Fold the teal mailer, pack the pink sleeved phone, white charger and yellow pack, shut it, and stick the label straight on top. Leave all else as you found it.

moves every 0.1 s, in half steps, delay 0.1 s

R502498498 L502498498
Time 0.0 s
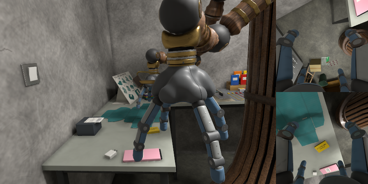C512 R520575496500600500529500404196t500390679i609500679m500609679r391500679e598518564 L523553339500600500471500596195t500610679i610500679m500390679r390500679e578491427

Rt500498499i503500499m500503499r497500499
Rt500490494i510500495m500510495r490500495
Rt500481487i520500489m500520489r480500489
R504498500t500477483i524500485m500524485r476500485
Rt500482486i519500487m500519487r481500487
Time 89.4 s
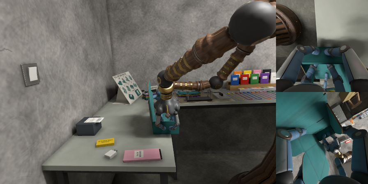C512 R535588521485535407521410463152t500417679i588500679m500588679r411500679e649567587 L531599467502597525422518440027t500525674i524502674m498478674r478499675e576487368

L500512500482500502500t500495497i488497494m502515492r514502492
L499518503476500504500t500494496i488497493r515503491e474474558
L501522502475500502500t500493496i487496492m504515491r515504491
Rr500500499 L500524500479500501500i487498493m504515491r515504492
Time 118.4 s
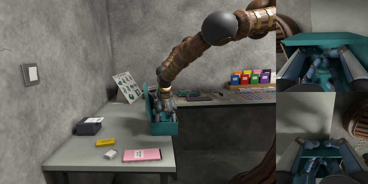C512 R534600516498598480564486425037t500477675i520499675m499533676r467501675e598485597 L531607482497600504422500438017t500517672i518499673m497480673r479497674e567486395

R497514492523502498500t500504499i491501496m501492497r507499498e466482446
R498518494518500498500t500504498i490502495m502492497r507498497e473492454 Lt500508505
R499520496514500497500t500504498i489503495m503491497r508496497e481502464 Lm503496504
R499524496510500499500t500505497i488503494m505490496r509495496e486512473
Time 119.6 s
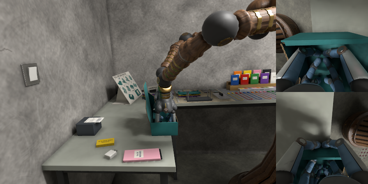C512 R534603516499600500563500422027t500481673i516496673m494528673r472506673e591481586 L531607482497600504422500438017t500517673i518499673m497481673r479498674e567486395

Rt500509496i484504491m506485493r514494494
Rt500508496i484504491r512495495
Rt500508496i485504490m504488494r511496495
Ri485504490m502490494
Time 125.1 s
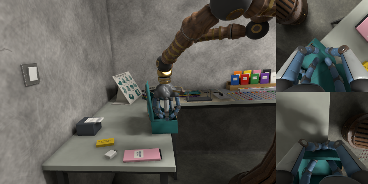C512 R536601522498600502562502422010t500487672i510497671m496517670r484505669e594477591 L531584468500600501488501401036t500528679i527500679m500472679r472500679e571467382

hold
R504498501 L506498498
L505498496
hold
R502500499
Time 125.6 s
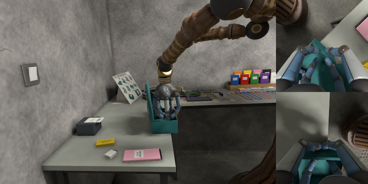C512 R537601522498600502562503422010t500487672i510497671m496517670r484505669e594477592 L532584468500600501488501401036t500528679i527500679m500472679r472500679e571467382

hold
hold
B503497500
B509492500
B517486501
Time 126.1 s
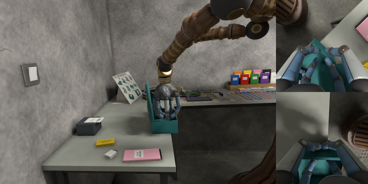C512 R536601523498600502562503422010t500487672i510497671m496517670r484505669e593477592 L532584468500600501488501401036t500528679i527500679m500472679r472500679e570467382

Rm504489493 B524481501
B529476500
B533472500
B537469501
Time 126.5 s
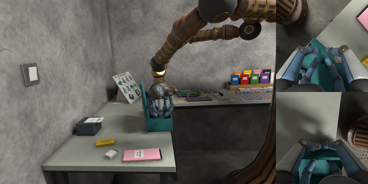C512 R527601531498600502562503422010t500487672i510497671m496517670r484505669e584477600 L523584477500600501488501401036t500528679i527500679m500472679r472500679e562468391

B538468501
B538468501
B537469501
Rr511495493 B535471501
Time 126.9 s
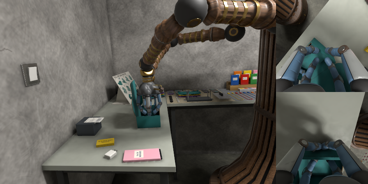C512 R512601547498600502563502422010t500487672i510497671m496517670r484505669e569477616 L508584492500600501488501401036t500528679i527500679m500472679r472500679e547467406

B530475500
L504498499 B525479500
B520484500
B513489501
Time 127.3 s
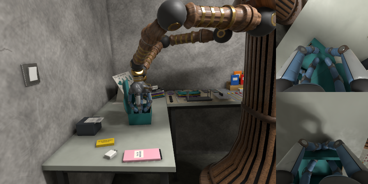C512 R500601560498600502563502422010t500487672i510497671m496517670r484505669e557477629 L495584505501600500489500401036t500528679i527500679m500472679r472500679e535467419

B506495500
hold
hold
hold
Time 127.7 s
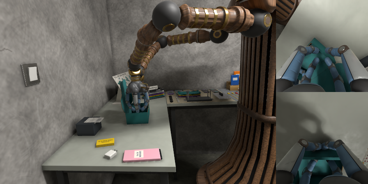C512 R497601563498600502563502422010t500487672i510497671m496517670r484505669e553476633 L492584509500600500489501401036t500528679i527500679m500472679r472500679e532467422

Rr511496493
hold
hold
hold
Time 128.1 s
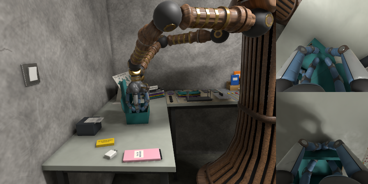C512 R496601563498600502563502422010t500487672i510497671m496517670r484505669e553477632 L492584508500600501489501401036t500528679i527500679m500472679r472500679e532467422

Rm504489494
hold
hold
R502500499
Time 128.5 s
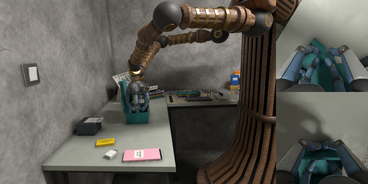C512 R497601563498600502563503422010t500487672i510497671m496516670r484505669e553477632 L492584508500600501489501401036t500528679i527500679m500472679r472500679e532467422

R502504499t500508495i484502489m503491494r509496494
Rt500503498i493501496m501496498r504498498
R502502499t500499500i501500500m500501500r499500500
R502502499t500499500
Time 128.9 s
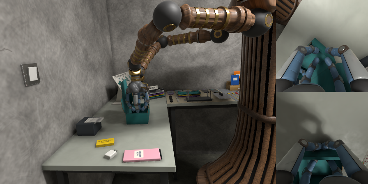C512 R497601563498600502563503422012t500486672i511497672m495517670r483505669e553477632 L492584508500600501489501401036t500528679i527500679m500472679r472500679e532467422

Rt500499500i501500500m500502500r498500500
Rt500498500i502500500m500502500r498500500
Rt500495500i505500500m501505501r495499501
R502492499t500484503i520502504m503519505r480497506
R502480499497500499500t500482505i522502506m503520507r473495509
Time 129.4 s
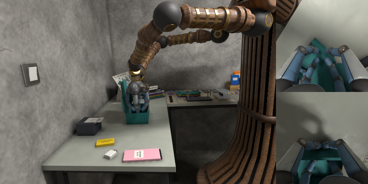C512 R497602563498600502563503422022t500481673i515497672m496522671r479505670e553477632 L492584508500600501489501401036t500528679i527500679m500472679r472500679e532467422

R503458497496500499500t500485504i519502505m504521507r471494508
R501436497494500500500t500496503i505502503m504512505r485495505e510472516
R501430497491504499500t500504502i499501502m503497503r506498502e510470516
R502436495493510498500t500500501i496501501m501490501r512500500e512474517
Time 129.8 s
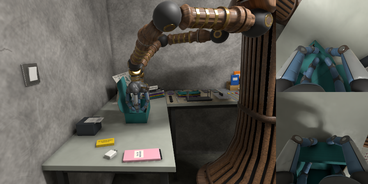C512 R497592562499600498562500422059t500464678i535500678m499543679r451500680e556471636 L492584508500600501489501401036t500528679i527500679m500472679r472500679e532467422

R503458497497528499500t500497500i496500500m501487500r514500499e503480503
R505484496499550498500i498500500m501493499r513500499e495496493
R505496496501562497500i500501500m501495500r506500500e495496491
R508502497503564497500t500501500i500501500m500499500
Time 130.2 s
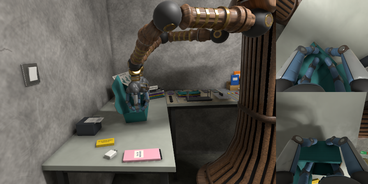C512 R497584561499600497538497408049t500462679i531499679m500530679r468500679e556467636 L492584508500600501489501401036t500528679i527500679m500472679r472500679e532467422

R506500500505564496500t500509497i488501495m500488495r511499495
R506500500504564499500t500519492i474501487m500475486r524498486e490500484
R506500498502542499500t500525487i463502478m500466478r535497478
R502498499502516499500t500518491i467506481m500476485
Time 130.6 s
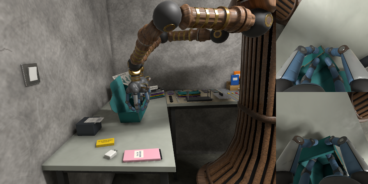C512 R498585561500600500496500400026t500472676i527494677m500518674r474506677e555466635 L492584508500600501489501401036t500528679i527500679m498472679r472500679e532467422

Ri475511486m500483490r521493488 Lm504501500
Rt500504499i482513491m499485492r516494492
Rt500503499i485513492m498488493r513493493
R503504501498486501500t500501500i488513494m498491495r510493495 Lm504502499
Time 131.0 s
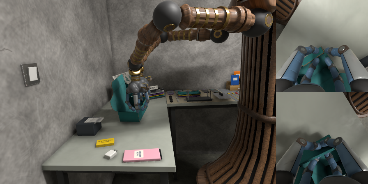C512 R498585561501600501490501401006t500484670i515488672m501510670r486506671e555466634 L492584508500600501489501401037t500528679i527500679m499471679r472500679e532467422

R504512501498464501500t500499502i492513497m498494498r507493498e497518499
R506516500498454501500t500496503i496513499m498498500r503494500e497516497
R506518500499452503500t500496503r504496498
R506518500499454503500t500504498i486509492m500487492r514497491 Lm499501500
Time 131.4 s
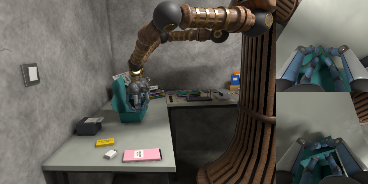C512 R499588561501600500513500401009t500482673i516490674m500511672r485504674e555467634 L492584508500600501489501401036t500528679i527500679m502472679r472500679e532467422

R506520500500456500500t500512493i476508484m501480486r522497485
R504522501500460500500e492524490 Lm498500500
R506526498500464500500e492522488
R506524498500468500500t500511493e495522493
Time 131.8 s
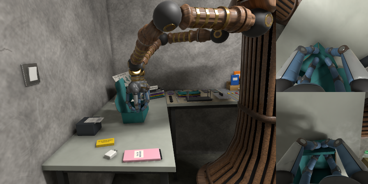C512 R499593561500600500545500411009t500482673i514493674m498510671r486502673e555471634 L492584508500600501489501401035t500528679i527500679m501473679r472500679e532467422

R504522501500474500500r520499486e495518491
R503514501501484502500e495516493
R502508499
R504510499502498499500r520500486
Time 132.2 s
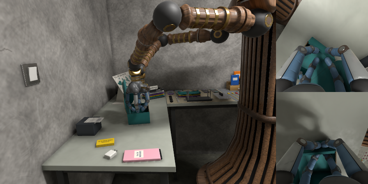C512 R500597561500600500562500421009t500482673i514493673m498510671r487501673e554474634 L492584508500600501489501401035t500528679i527500679m500473679r472500679e532467422

R502514499
R502520499504500499500m503481487
R502524499m502481488r520498487
R503526501
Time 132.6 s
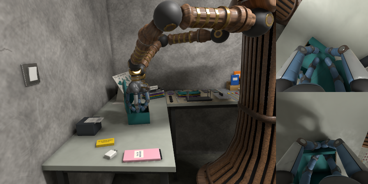C512 R500598561499600501562502422009t500482673i514493673m498510671r487502672e554475633 L493584508500600501489501401035t500528679i527500679m500473679r472500679e532467423

hold
hold
R502518499501506497500
R502510499501512497500
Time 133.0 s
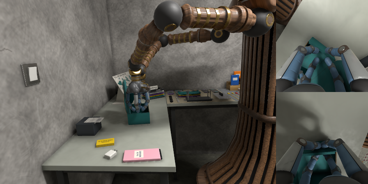C512 R500598561499600502562502421008t500482672i513493673m498510671r487502672e554475633 L493584508500600501489501401035t500528679i527500679m500473679r472500679e532468423

R504504499499512498500
R504500499499512498500t500508496i484504490m501485491r515498490
Rt500503499i494502497m500495497r505499497
R504500499502504499500t500499500i500501500m499500500r499500500e494498487
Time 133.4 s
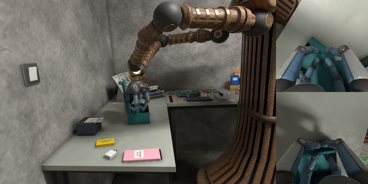C512 R500598561500600501555501417008t500482672i514492673m499510671r487502672e554475633 L492584508500600501489501401035t500528679i527500679m500473679r472500679e532468423

Ri501501500m499501500r499500500
Rt500499499i501501499m500502499r499500499
R502500499t500498499i502502499m500502499r499500499
Rt500492501i509503501m500509501r492499501
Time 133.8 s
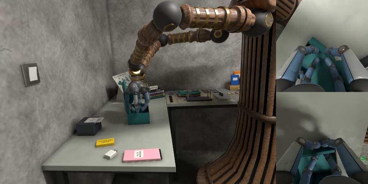C512 R500598561500600502554502416013t500480673i515491673m498512672r484503673e553474632 L492584508500600501489501401035t500528679i527500679m500473679r472500679e532467422

Rt500482504i523505504m501521505r478498504
Rt500482505i526507505m501523506r472497505
Rt500488504i517505504m502522506r473497505
Rm502517504r479497503
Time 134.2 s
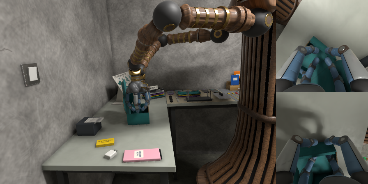C512 R500598561500600502554502416046t500464676i534497676m498529675r466501676e553474632 L492584508500600501489501401035t500528679i527500679m500473679r472500679e532467422

Rm503514503r486497502
Rt500499501i501501501m503510502r493498501
Rr498499501
Rr502499501
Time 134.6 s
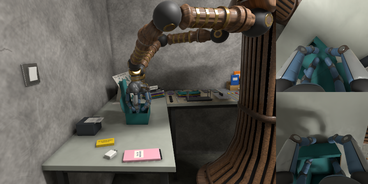C512 R500598561501600502554501416067t500459678i542499678m500546679r447499679e553474632 L492584508500600501489501401035t500528679i527500679m500473679r472500679e532467422

Rm502502500r504499500
Rm501500500r505499500
Rm501499500r506500499
Rm501498500r505500499
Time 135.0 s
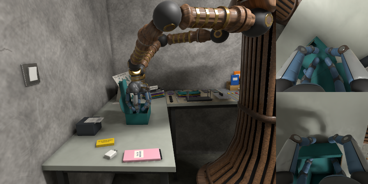C512 R500598561501600502554502416069t500459679i542500679m501547680r452499680e553474632 L492584508500600501489501401035t500528679i527500679m500473679r472500679e532467423

Rm501497500r505500499
Rm501497500
Rr503500500
Rm500498500
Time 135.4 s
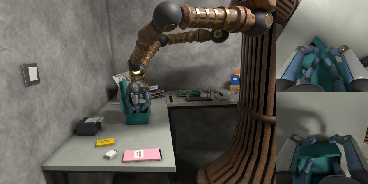C512 R500598561501600502554502416065t500459679i542500679m501543679r458499679e553474632 L492584508500600501489501401035t500528679i527500679m500473679r472500679e532467423

Rm500499499
hold
Rr499500500
R502496499498498501500t500503500i497500500m500498500r503500500
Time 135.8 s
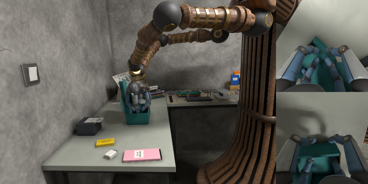C512 R500598561500600502554502416063t500458679i542500679m500541678r460500679e553474632 L492584508500600501489501401035t500528679i527500679m500473679r472500679e532467423

R505486496496492501500t500503499i496500499m500497499r504500499 L503498497
R506476494496488501500t500510496i485500494m500486495r515500494
R504464492494488500500t500519492i473500488m501474489r526500488 L503498497
R504456494494492500500t500518492i474500487m501475488r525500487 L502500495
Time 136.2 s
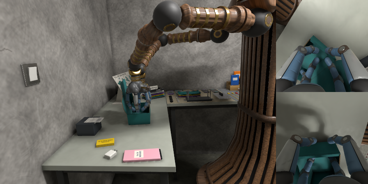C512 R500596560500600500558500419053t500463677i536500677m499535677r466500677e554473633 L492584508500600501489501401035t500528679i527500679m500473679r472500679e532467422

R503450497494500502500t500513494i481500491m501482491r518500491e508478512 L502500495
R499450498496510501500t500507497i487501494m500490495r513499493e508478510 L502498495498502501500
R500470500497532499500t500508497i485503493m502487494r515499493e499488498 L502498495
R497488499501554497500m502486493r515499492e494494489 L502498495
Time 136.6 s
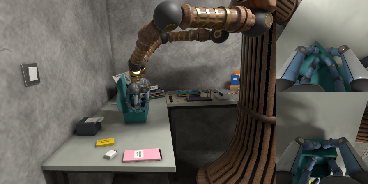C512 R500586559499600496558498419016t500480670i517497669m498516669r484501669e557468637 L493584507500600500488500401035t500528679i527500679m500473679r472500679e532467422

R497498497503564497500i487506493m502486492r516498491e490498482
R499500496504564499500i488508494m502486491r516497490
R497500499504564499500i488510493r516495489 Lm501499500
R499502498502560499500t500507498i484513492m499484491r520493488e490506484
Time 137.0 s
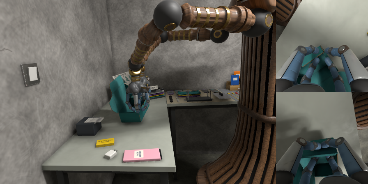C512 R500585559500600499517499401011t500484670i515492669m500514669r485505671e555465634 L492584506500600500488500401035t500528679i527500679m499473679r472500679e532467421

R500500500500538500500t500507497i485515492m497486491r519490488
R500496500t500508497i484518492m496486492r519488488 Lm502499501
Rt500506497i486519492m495488493r516486490
Rt500503499i490521495m494491496r513484493 Lm503499501
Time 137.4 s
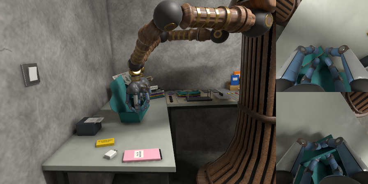C512 R499585559501600501489501401008t500485671i515490670m502512670r486508671e554465633 L492584506500600500488500401035t500528679i527500679m498473678r472500679e532467421

R500498500499498503500t500500501i495520498m494496499r508483496 Lm504498501
R501506502499482503500t500497503i499518501m494500501r504485499
R503514503498462501500t500496503i502516502m495503502r500487500
R506520504498454501500t500496503i503509503m500506503r498493502e498522501 Lm504499500
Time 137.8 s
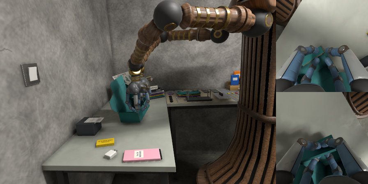C512 R499586559500600501496501400010t500483673i515491672m500513672r485507673e554466633 L493584506500600500488500401036t500528679i527500679m499472679r472500679e532467421

R506522504498452501500t500494505i509508507m501512507r492494506e497516497
R506524504500458500500t500498504i506506506m501510506r495495505 Lm502500500
R506526504500464500500t500501502i507504503r494496503
R506526504500468500500t500505500 Lm498501500
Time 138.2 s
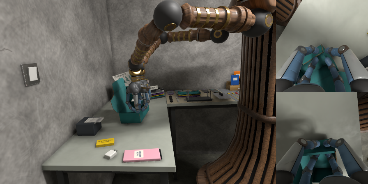C512 R500591560500600500531500405027t500477679i523499678m500524678r479502678e554469633 L493584506500600500488500401037t500528679i527500679m503471679r472500679e532467421

R508526504500470500500t500505500
R505524502500478500500t500505500
R503520501501486502500t500505500
R504516499501492502500t500505500
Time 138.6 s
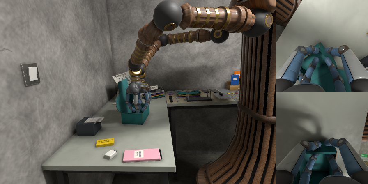C512 R501597561500600500552500415021t500484679i526500679m499525679r476500679e554475634 L493584506500600500488500401036t500528679i527500679m501472679r472500679e532467421

R504514499t500504498i494500498m501494497r507500497e495510491
Rt500511492i481500490m501480489r521499489
Rt500519486i470500482m502470481r531499480
Rt500521485i473500482m502469480r532499478
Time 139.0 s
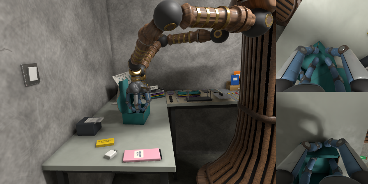C512 R501600561500600500554500416012t500488677i514500673m498519676r481502677e554475633 L493584506500600500488500401036t500528679i527500679m501472679r472500679e532467421

Ri483501488m503473482r530497480
Rr527494482
Rm504475484
L500498511501516502500
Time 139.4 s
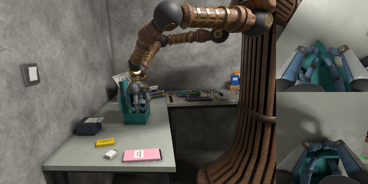C512 R501600561500600500554500416009t500489676i512499672m497517675r483504676e554475633 L493584506500600500488500401036t500528679i527500679m501472679r472500679e532467421

Rr527492482 L495496529501544502500
L495494540501562502500e488514534
L494494544501566502500e488512538
Rt499515490i490502493m505482489r520490487 L494494542501566502500e489514536
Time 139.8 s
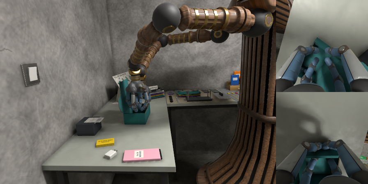C512 R501600561500600500554500416009t500489676i512499672m497517675r483504676e554475633 L492584512499600501460500408036t500528679i527500679m501472679r472500679e531468425

Rt499513492i492503496m505485492r518490490 L494494544501566502500e490512537
Rt499513492i492503495r518489489 L494508538503556501500e490522537
Rt499514492 L497530529503538501500
L498552518501522502500
